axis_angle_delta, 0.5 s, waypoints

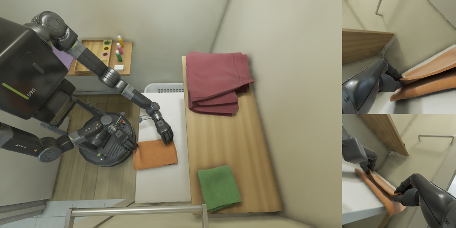R 447 -26 39, 75 -21 -63, 59 -23 78, 0, tips 15 40 126, 21 55 126, 4 50 126, -12 48 122, -28 49 109. L 607 64 40, 59 -50 -63, -48 41 -77, 0, tips 15 -39 126, 22 -52 126, 3 -51 126, -13 -47 122, -27 -49 109. Base. Camera 692 -132 987, -13 37 -92, 92 38 3

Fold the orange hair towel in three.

right position: -0.1 0.1 0.8; gripper: 0.6; thumb: 0.0 -0.5 -0.2; index: 0.0 0.4 -0.1; middle: 0.0 1.0 -0.1; ring: -0.1 1.0 0.0; little: 0.0 1.1 0.0
left position: -0.1 0.1 0.7; gripper: 0.3; thumb: 0.0 0.3 -0.2; index: -0.1 -0.8 -0.1; middle: 0.1 -0.7 -0.1; ring: 0.0 -1.0 0.0; little: -0.1 -0.9 0.0
base: 0.0 0.0 0.0
